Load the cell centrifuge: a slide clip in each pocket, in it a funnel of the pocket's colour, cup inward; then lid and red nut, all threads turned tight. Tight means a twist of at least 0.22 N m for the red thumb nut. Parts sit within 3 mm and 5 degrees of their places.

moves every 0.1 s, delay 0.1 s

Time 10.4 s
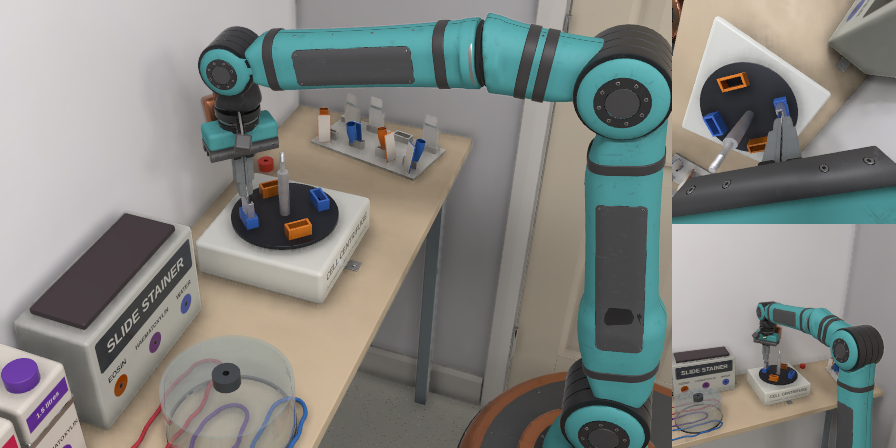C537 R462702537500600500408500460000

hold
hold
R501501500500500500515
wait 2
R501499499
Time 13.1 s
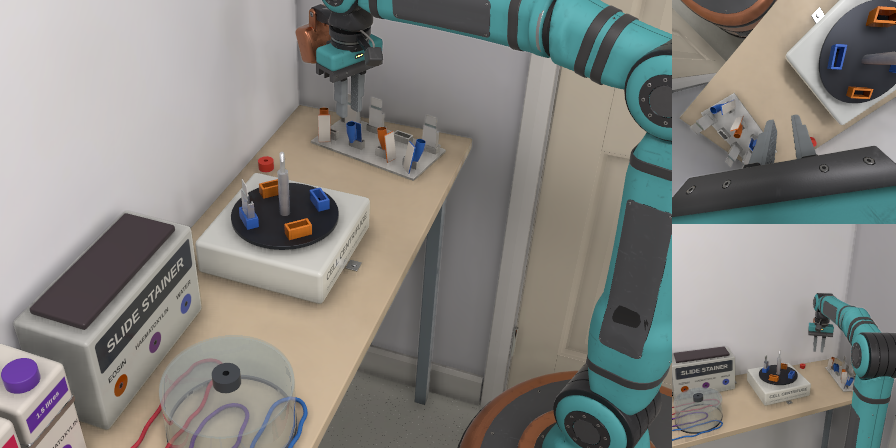C537 R509690585500600500424499434022

R546514544501492500500
R546513544501491500500
R546513544501491499500
R546513544501491499500
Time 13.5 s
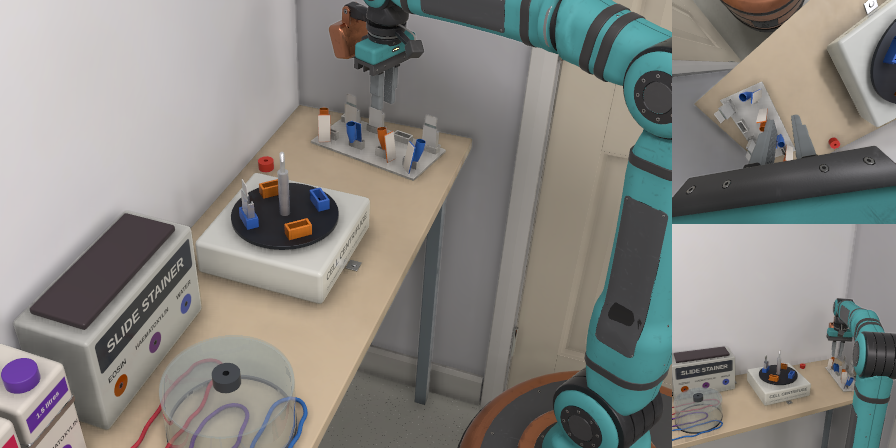C537 R523695599499600499431499428022

R546514543501492499500
R545515543501492500500
R543518541501492500500
R535525533501493500500
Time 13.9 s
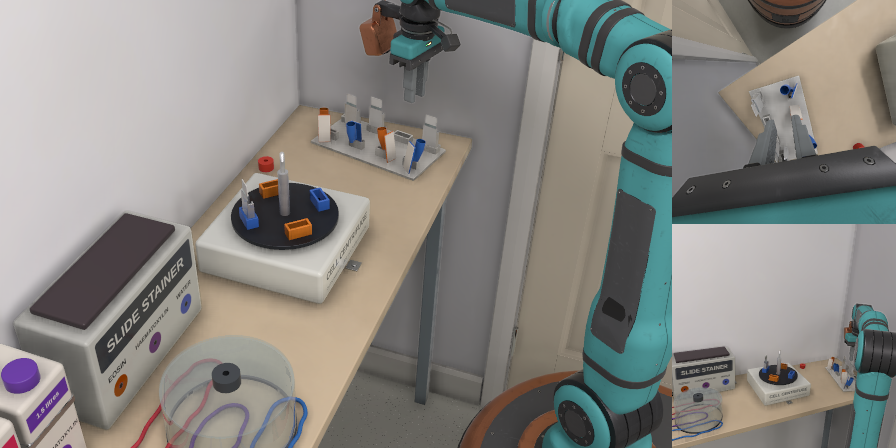C537 R538700614499600500438499421022

R525530523
R514529512500498499500
R506522505
R502512501
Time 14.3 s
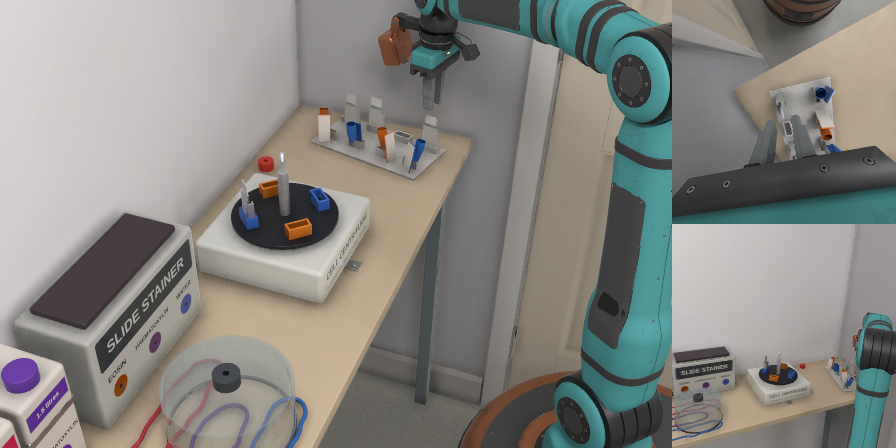C537 R547711623500600499443499418022

hold
hold
hold
R500502498
R500506498
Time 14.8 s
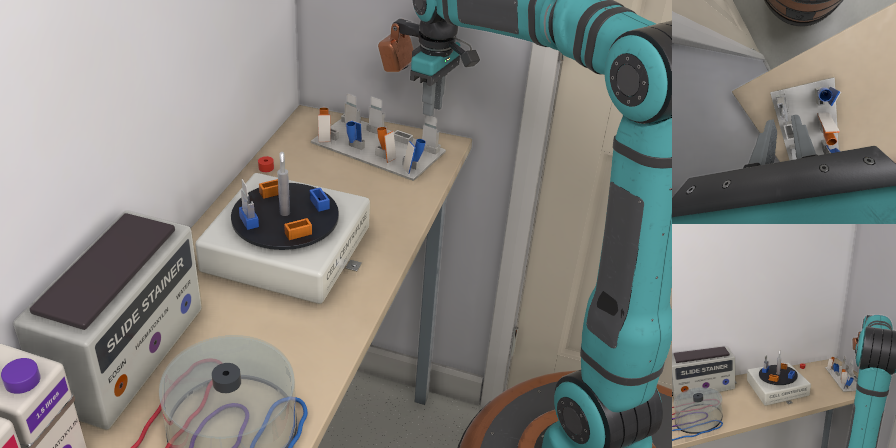C537 R547712623500600500443500418022

R500513498501499500500
R500517499
R500516499
R501512499
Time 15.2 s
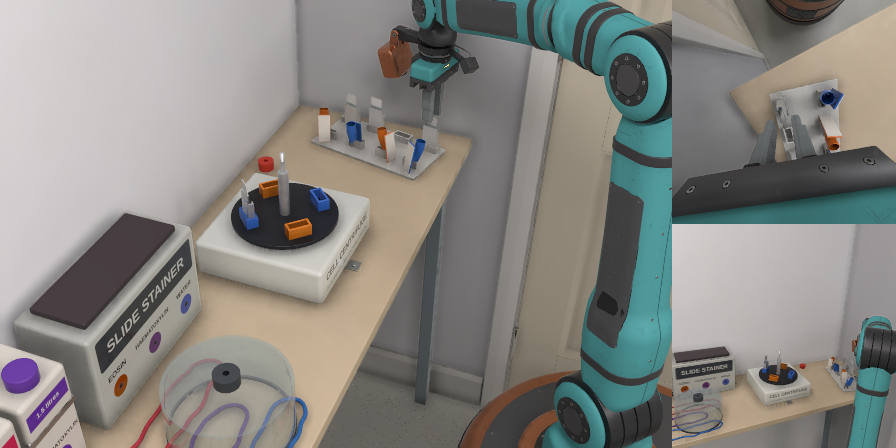C537 R546717623500600500443500418022

R501506499
R501502499500500500478
hold
hold
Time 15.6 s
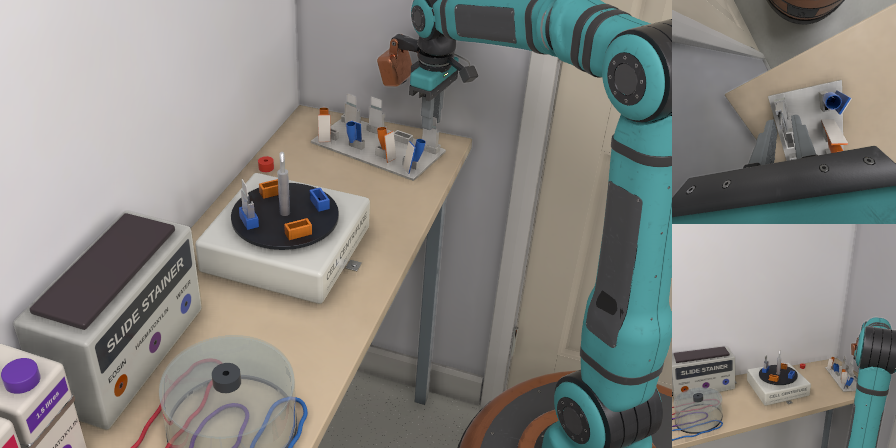C537 R546720623500600500443500418003

hold
R501497499
R501492499
R501485499
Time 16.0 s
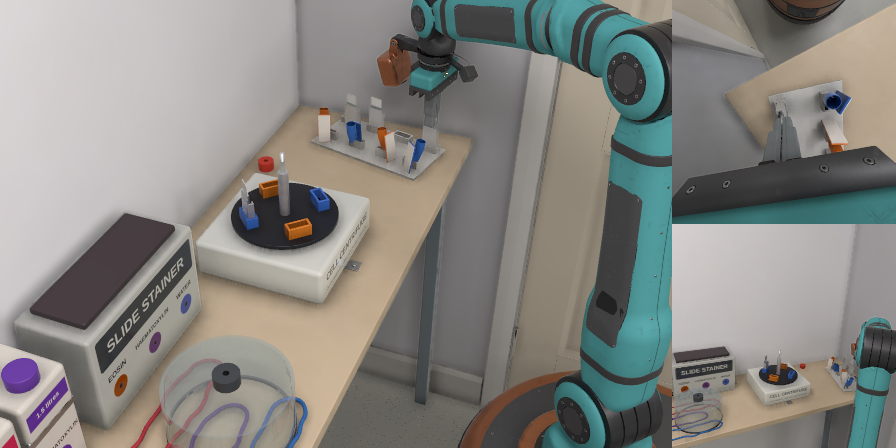C537 R546720623500600500443500418000

R500471498500501500500
R498459497500503500500
R491452491500508501500
R482455484500515501500
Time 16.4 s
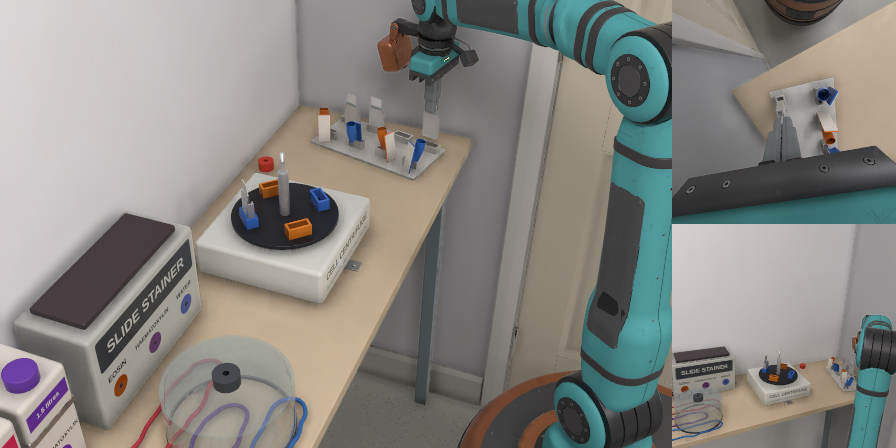C537 R545708622500600500440500420000

R470465474500524500500
R460476466500532500500
R454484461500537500500
R451487459500539500500
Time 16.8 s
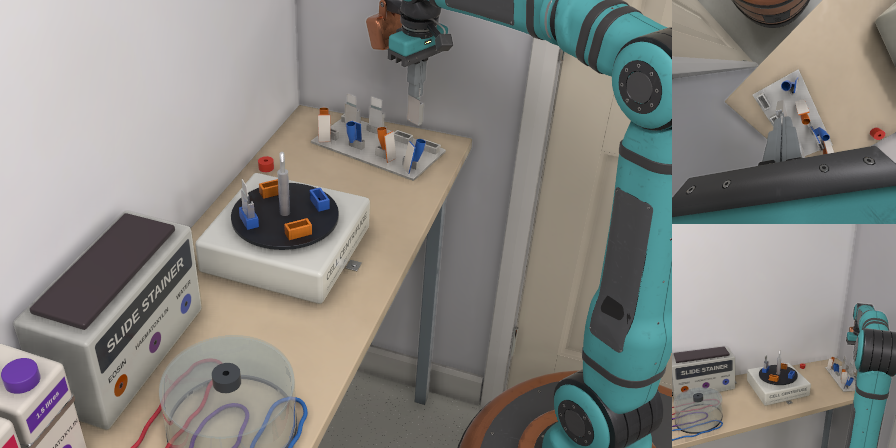C537 R533698611500600500417500445000

R451487458500540500500
R450487458500541501500
R451487458500541501500
R451487458500541501500
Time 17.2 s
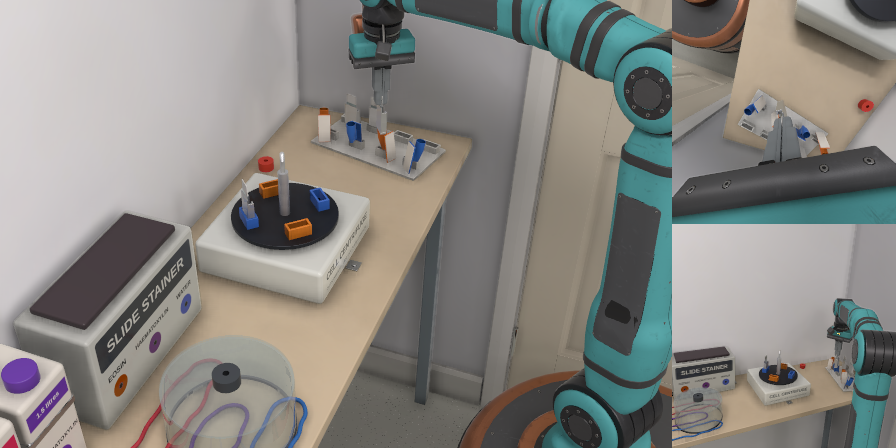C537 R515694597500600501400500491000

R451488458499540501500
R450488458499540501500
R450488458499540501500
R450488458500540500500
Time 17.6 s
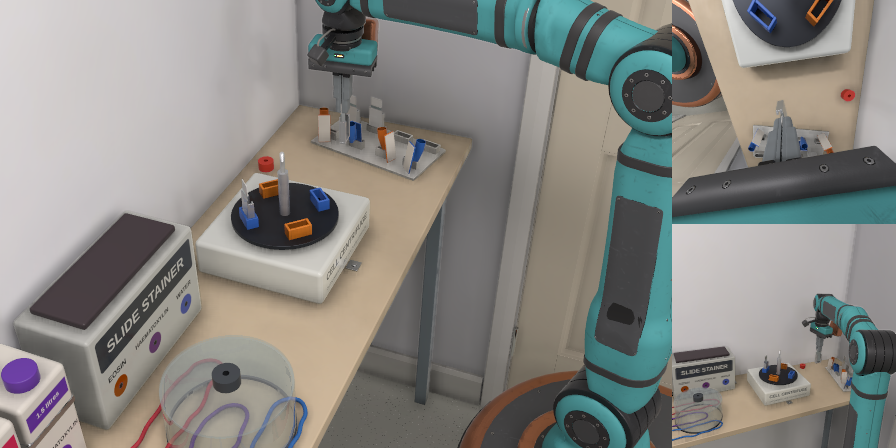C537 R498690582500600500408500539000

R450488458500541500500
R451488458500540500500
R454490461499538501500
R459494465499533501500
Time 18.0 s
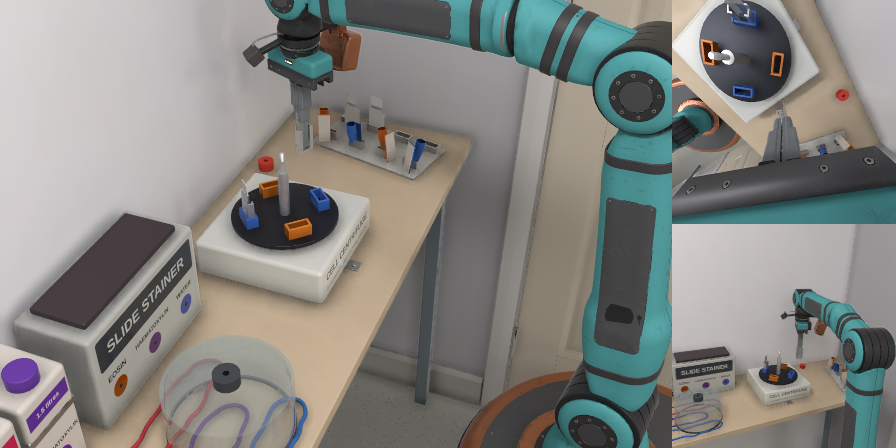C537 R482687569500600501433500574000

R468506473499526501500
R478517481500518500500
R488522490500510500500
R495520495
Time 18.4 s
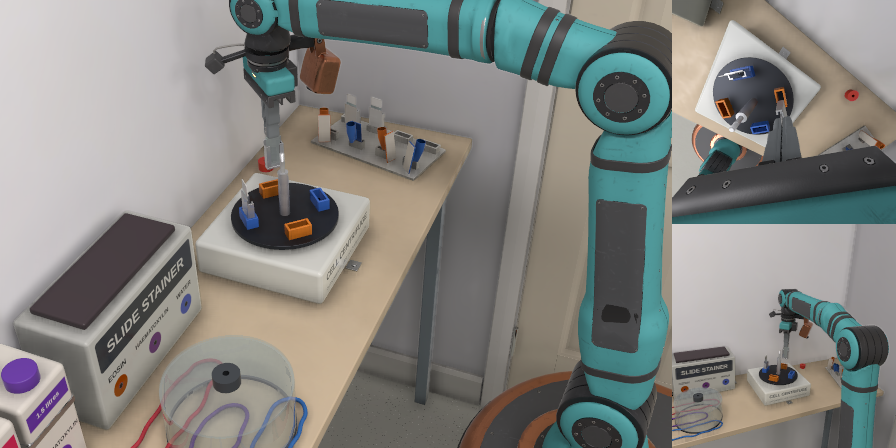C537 R471691560500600501459500591000

R500512498
hold
hold
hold
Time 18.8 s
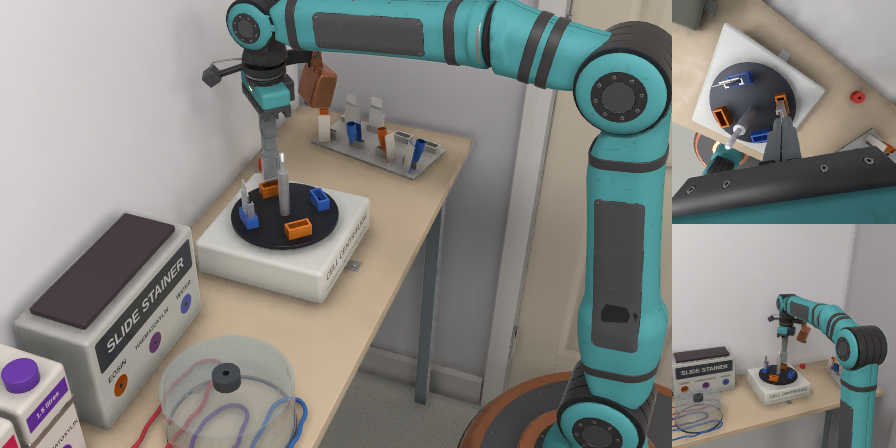C537 R471694559500600500460500592000

R500503499
R500508499500501500500
R500513499
R501515500
R501515500
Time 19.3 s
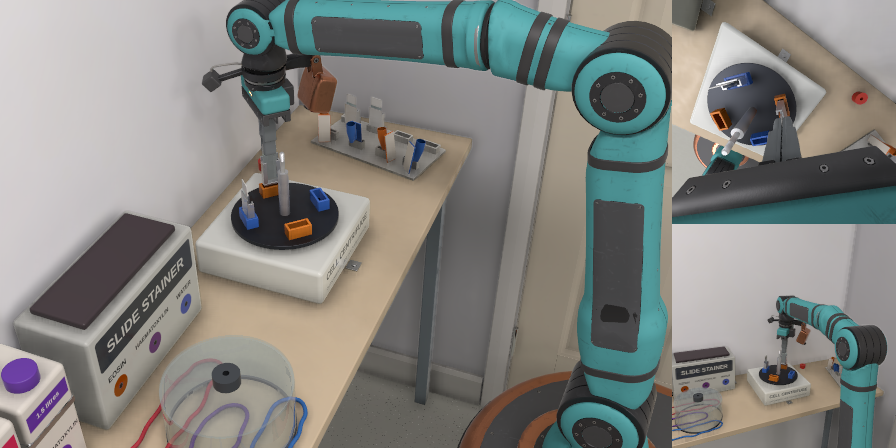C537 R471698559500600500461500592000

R501513499
R501508499
hold
hold
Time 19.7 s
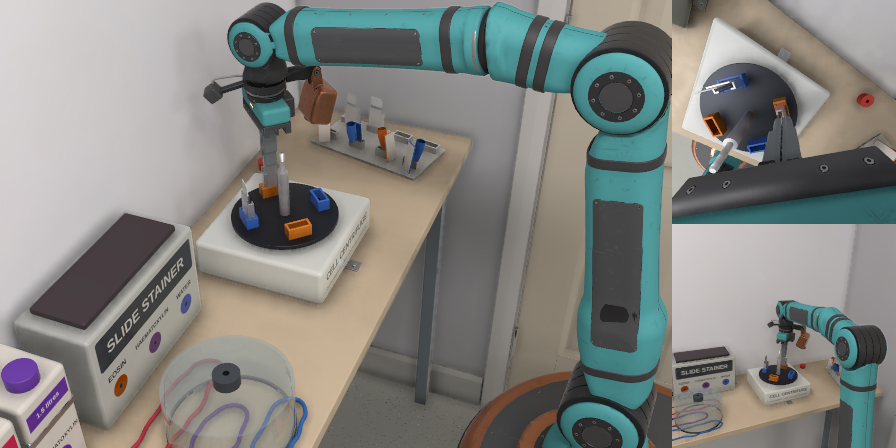C537 R471702559500600500461500592000

R501501499500500500515
hold
hold
hold
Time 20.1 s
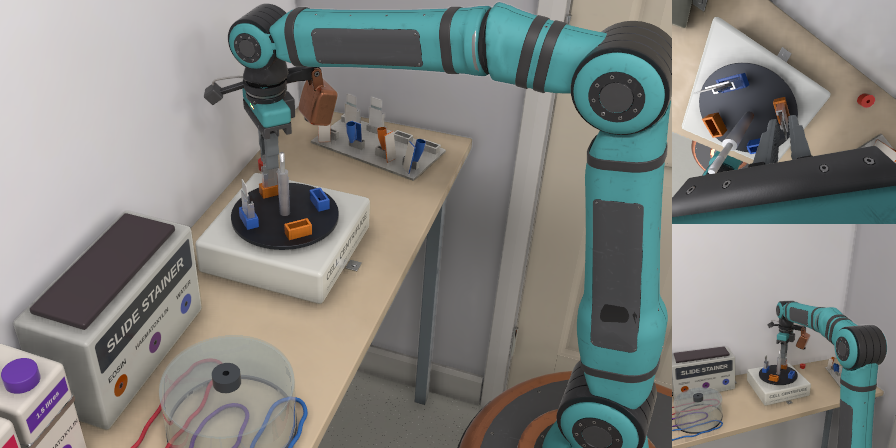C537 R471702559500600500461500592015

R501497500
R501492500
R501485500
R501474500
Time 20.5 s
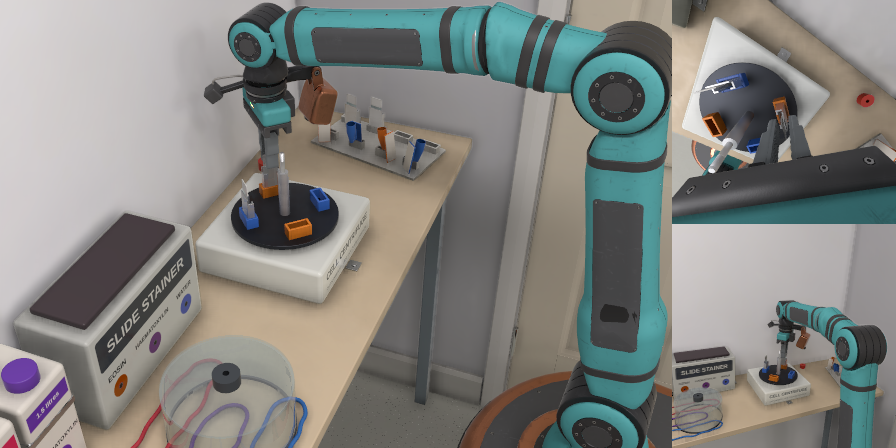C537 R471701560500600500461500592015

R502467502500501501500
R506471510499504501500
R511481520499508503507
R517495534499514504500
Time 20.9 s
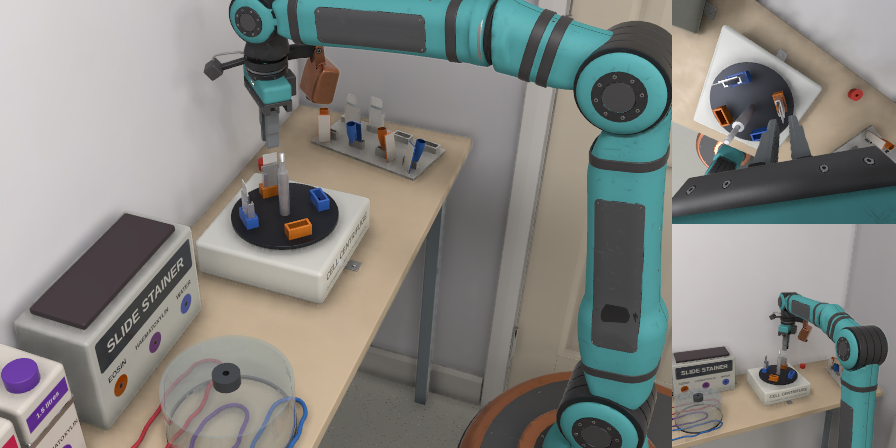C537 R472691563499600499465500594022

R522504545499518506500
R526510553499521507500
R528512556499522507500
R529512557499523507500
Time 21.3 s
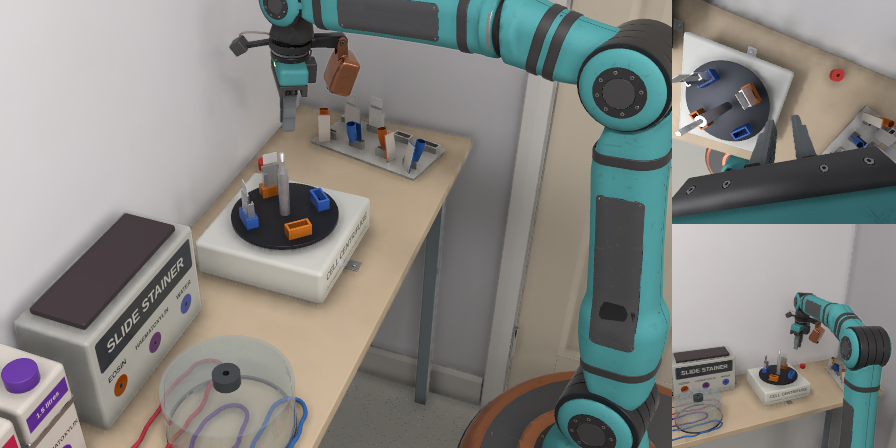C537 R479693578492600499484500599022

R529512558500523507500
R529511558501523507500
R528511558502522507500
R528511558503522507500
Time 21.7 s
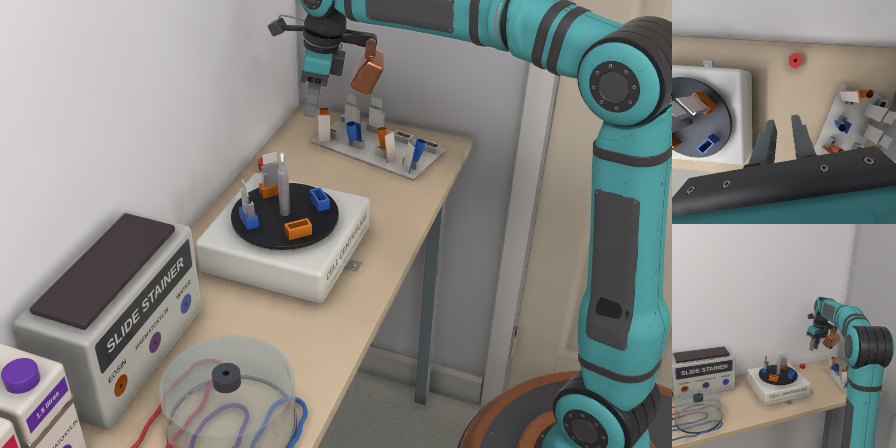C537 R490698601482598502516501599022

R529512559503523507500
R529511558503523507500
R529511559504523507500
R529511558504522507500
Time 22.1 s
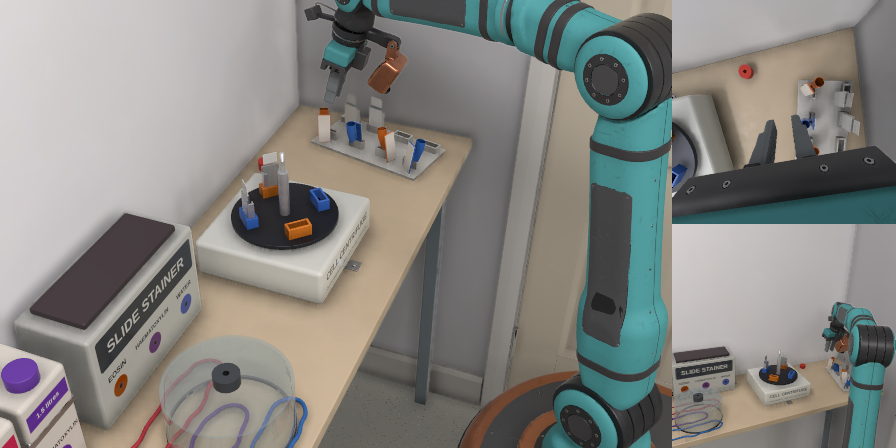C537 R499703622475596511542501591022

R528512557505522506500
R525513548504519505500
R519514538504515503500
R512515523503509502500
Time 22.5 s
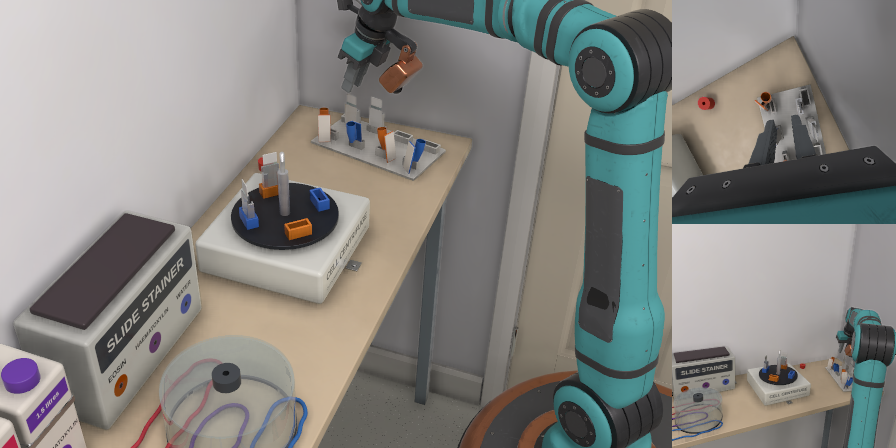C537 R507707639472594520561501580022

R506515511
R502510502
hold
hold
